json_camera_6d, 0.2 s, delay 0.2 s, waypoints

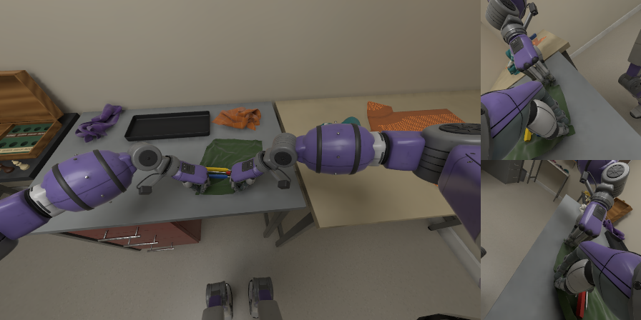R 8 95 563, 0 57 82, -100 -3 3, 0, tips 15 48 123, 23 60 125, 6 55 124, -10 43 56. L -141 104 570, 0 57 82, -99 9 -6, 0, tips 15 -37 125, 21 -50 125, 7 -48 126, -10 -42 57. Base. Head -5 55. Camera 1342, 0 -58 -82
{"right": {"position": [0.008, 0.095, 0.563], "rotation": [-0.040, 0.818, -0.574, -0.999, -0.031, 0.026], "gripper": 0.000, "thumb": [0.015, 0.048, 0.123], "index": [0.023, 0.060, 0.125], "middle": [0.006, 0.055, 0.124], "ring": [-0.010, 0.043, 0.056]}, "left": {"position": [-0.141, 0.104, 0.570], "rotation": [0.104, 0.815, -0.570, -0.995, 0.087, -0.057], "gripper": 0.000, "thumb": [0.015, -0.037, 0.125], "index": [0.021, -0.050, 0.125], "middle": [0.007, -0.048, 0.126], "ring": [-0.010, -0.042, 0.057]}, "base": [0.000, 0.000, 0.000], "head": [-0.086, 0.958]}

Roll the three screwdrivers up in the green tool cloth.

{"right": {"position": [0.010, 0.091, 0.561], "rotation": [-0.040, 0.808, -0.588, -0.999, -0.031, 0.026], "gripper": 0.000, "thumb": [0.018, 0.069, 0.112], "index": [0.021, 0.049, 0.121], "middle": [0.005, 0.046, 0.119], "ring": [-0.010, 0.042, 0.056]}, "left": {"position": [-0.141, 0.101, 0.566], "rotation": [0.100, 0.808, -0.581, -0.995, 0.084, -0.056], "gripper": 0.000, "thumb": [0.018, -0.067, 0.112], "index": [0.020, -0.037, 0.120], "middle": [0.004, -0.034, 0.118], "ring": [-0.010, -0.042, 0.056]}, "base": [0.000, 0.000, 0.000], "head": [-0.086, 0.958]}
